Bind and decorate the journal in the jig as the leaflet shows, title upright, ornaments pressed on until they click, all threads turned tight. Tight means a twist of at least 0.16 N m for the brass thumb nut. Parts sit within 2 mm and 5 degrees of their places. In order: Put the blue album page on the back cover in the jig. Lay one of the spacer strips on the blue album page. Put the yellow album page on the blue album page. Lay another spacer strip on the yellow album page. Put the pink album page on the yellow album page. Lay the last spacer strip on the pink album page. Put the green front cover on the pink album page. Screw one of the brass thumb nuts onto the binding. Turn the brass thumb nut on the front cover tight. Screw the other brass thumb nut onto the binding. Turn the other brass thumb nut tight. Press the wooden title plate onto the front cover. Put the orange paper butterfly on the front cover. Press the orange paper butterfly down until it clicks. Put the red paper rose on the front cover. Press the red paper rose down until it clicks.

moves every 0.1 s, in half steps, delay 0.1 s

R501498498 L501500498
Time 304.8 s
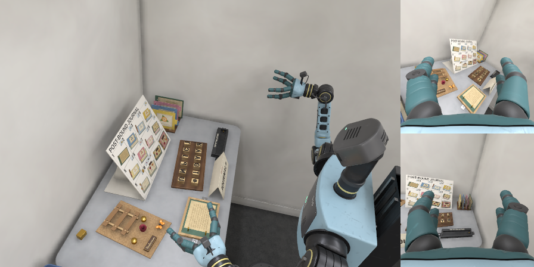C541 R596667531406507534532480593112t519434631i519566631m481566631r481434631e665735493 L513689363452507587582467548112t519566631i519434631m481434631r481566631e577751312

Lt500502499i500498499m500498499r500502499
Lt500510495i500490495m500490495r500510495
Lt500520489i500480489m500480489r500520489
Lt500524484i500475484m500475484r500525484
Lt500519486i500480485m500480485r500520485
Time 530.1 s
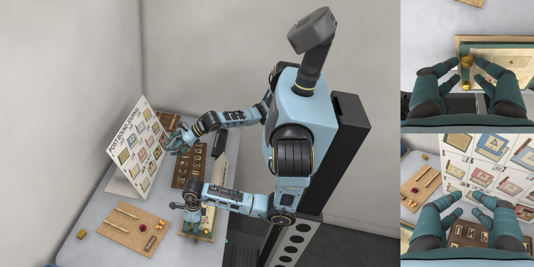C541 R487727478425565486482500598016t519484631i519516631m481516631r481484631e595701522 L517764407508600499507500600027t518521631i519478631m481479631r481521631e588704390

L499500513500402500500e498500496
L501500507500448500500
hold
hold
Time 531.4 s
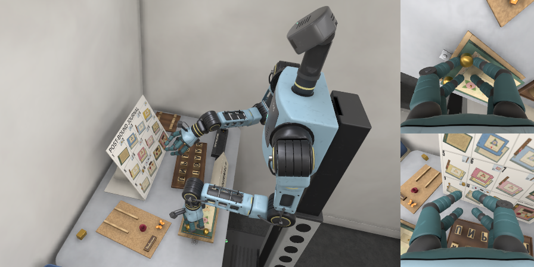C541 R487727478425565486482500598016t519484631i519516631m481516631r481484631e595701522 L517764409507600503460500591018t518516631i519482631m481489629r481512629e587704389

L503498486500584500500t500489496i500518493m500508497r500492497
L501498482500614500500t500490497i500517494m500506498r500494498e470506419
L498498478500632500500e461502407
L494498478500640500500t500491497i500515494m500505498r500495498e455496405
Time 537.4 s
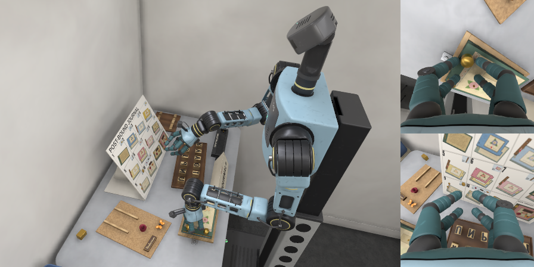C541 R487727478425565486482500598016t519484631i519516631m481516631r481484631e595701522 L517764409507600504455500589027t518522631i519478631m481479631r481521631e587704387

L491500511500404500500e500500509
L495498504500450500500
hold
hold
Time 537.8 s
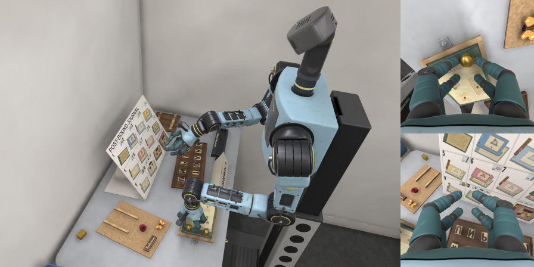C541 R487727478425565486482500598016t519484631i519516631m481516631r481484631e595701522 L516764411505600507416501555027t518522631i519478631m481479631r481521631e587704390

hold
Lt500494499i500506499m500504500r500495500
L502500501500502500500
L503500499500504500500t500495500i500505500
L503500499500506500500t501500500i500501500m500501500r500499500
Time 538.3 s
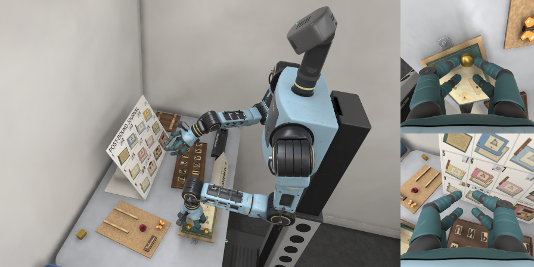C541 R487727478425565486482500598016t519484631i519516631m481516631r481484631e595701522 L516764411505600506416501555020t518518631i519481631m481482631r481518631e587704390

L503500499500512500500t500495498i500510496m500508497r500492497
L504500498500518500500t500489495i500518492m500516493r500484493
L506500497502534501500t500486494i500523490m500520491r500480491
L507498495502552501500i500521491
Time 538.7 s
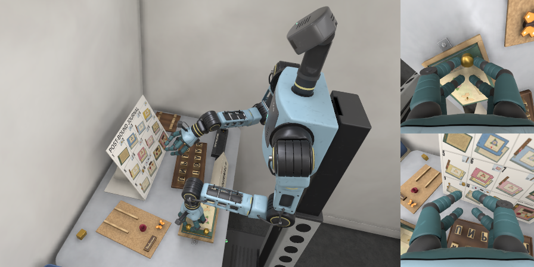C541 R487727478425565486482500598016t519484631i519516631m481516631r481484631e595701522 L516764411506600506421501561017t519516630i519483630m481491627r481508627e587704389

L509498489502584501500t500486495i500522491m500510496
L509498484500612500500e474504421
L509498480500632500500e463502408
L506498478500638500500i500522490e457496406
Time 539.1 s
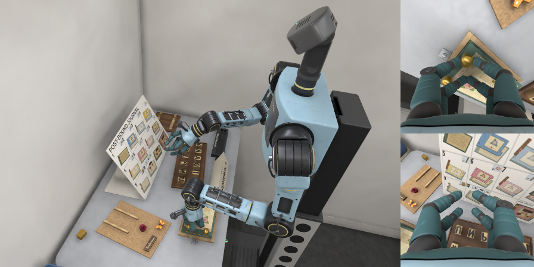C541 R487727478425565486482500598016t519484631i519516631m481516631r481484631e595701522 L517764409507600503462500592016t519516630i519483631m481494627r481505626e585705381

L501498478500640500500
L497498477500640500500t499487495i500521491m500508496r500492496
L493498480503642499500
L489498482501640498500t500488496i500520492m500507497r500493497
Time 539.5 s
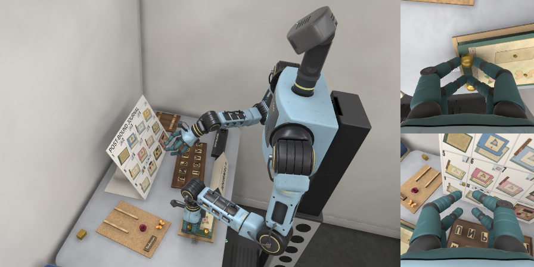C541 R487727478425565486482500598016t519484631i519516631m481516631r481484631e595701522 L517764405507600496544501590016t519516630i519483631m481494627r481506627e577704366

L486498485501640498500
L484498488500640500500t500489496m500506497
L481498494503640499500i500518493m500505498r500494498
L480498498503640499500t500490496i501517493m500504498r500495498
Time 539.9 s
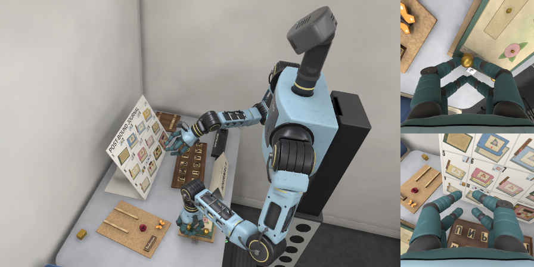C541 R487727478425565486482500598016t519484631i519516631m481516631r481484631e595701522 L514764403502600492596501527016t519516631i519484631m481494627r481506627e568700355

L483498502501640498500t500491497i501515494m500503499r500497499
L483498506500640500500t500492497m500502499
L485498510500640500500i501514495m500501499r500498499
L487498515501640498500i501513495
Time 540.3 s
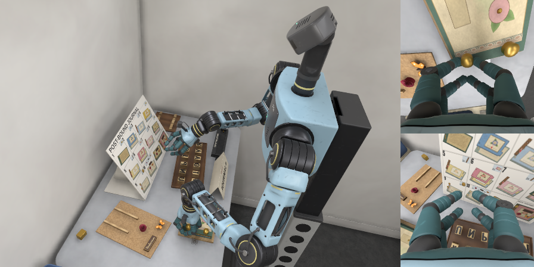C541 R487727478425565486482500598016t519484631i519516631m481516631r481484631e595701522 L511764403496600493584500446016t519516631i519483631m481493627r481506627e559695348

L490498517501640498500i501513495m500501499r500499499
L494498519501640498500i501514495m500503499r500498499
L498498520502640501500t500490497i501515494m500504499r500496498
L503498520500640500500t500490496i501516493m500505498r500495498
